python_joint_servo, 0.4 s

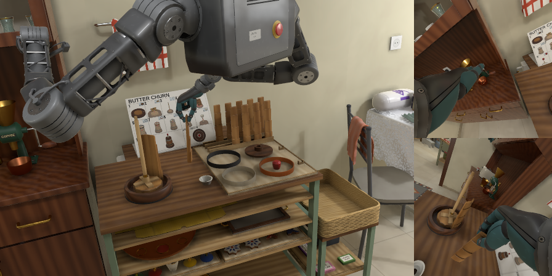R joints -9 39 -26 125 28 -53 2, 395 -140 255, 9 6 -99, 78 62 10, 3, tips 15 38 124, 24 55 125, 6 56 125, -10 43 56. L joints 22 52 -11 113 51 -80 16, 543 339 457, 0 -1 -100, -98 17 0, 28, tips 55 -104 74, 26 -143 97, 4 -150 106, -17 -142 101. Torso joints 637. Base. Camera -644 834 749, 64 -67 -38, -74 -66 -8
right.servo_j([-0.155, 0.686, -0.456, 2.183, 0.483, -0.923, 0.040])
right.gripper.move(0.003)
right.move_thumb(0.015, 0.038, 0.124)
right.move_index(0.024, 0.055, 0.125)
right.move_middle(0.006, 0.056, 0.125)
right.move_ring(-0.010, 0.043, 0.056)
left.servo_j([0.386, 0.905, -0.191, 1.977, 0.885, -1.404, 0.284])
left.gripper.move(0.028)
left.move_thumb(0.055, -0.104, 0.074)
left.move_index(0.026, -0.143, 0.097)
left.move_middle(0.004, -0.150, 0.106)
left.move_ring(-0.017, -0.142, 0.101)
torso.move(0.637)
base.move(0.000, 0.000, 0.000)

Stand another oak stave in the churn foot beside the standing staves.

right.servo_j([0.150, 0.577, -0.743, 2.020, 0.727, -0.961, -0.303])
right.gripper.move(0.000)
right.move_thumb(0.017, 0.056, 0.118)
right.move_index(0.022, 0.046, 0.122)
right.move_middle(0.005, 0.047, 0.121)
right.move_ring(-0.010, 0.042, 0.056)
left.servo_j([0.384, 0.905, -0.189, 1.977, 0.887, -1.403, 0.284])
left.move_thumb(0.055, -0.104, 0.075)
left.move_middle(0.004, -0.153, 0.102)
left.move_ring(-0.018, -0.145, 0.097)
